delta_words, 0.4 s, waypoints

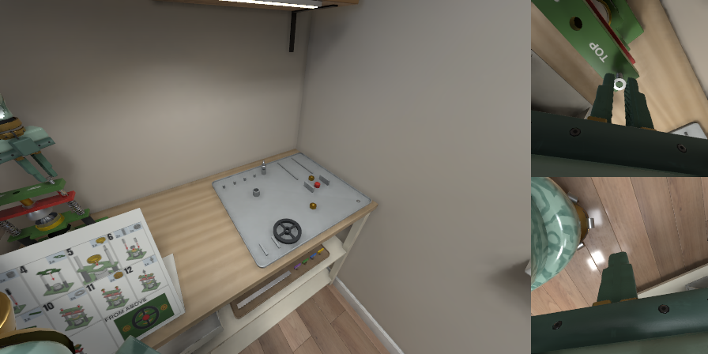R 304 948 -97, 11 98 17, 91 -17 37, 0. L -612 303 398, 0 100 0, 32 0 95, 14. Base. Head 20 38. Camera 1414, 0 61 79, 100 0 0

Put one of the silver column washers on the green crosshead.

R right 0 L left 1 down 7 tipaway 0 close 4 B500500500
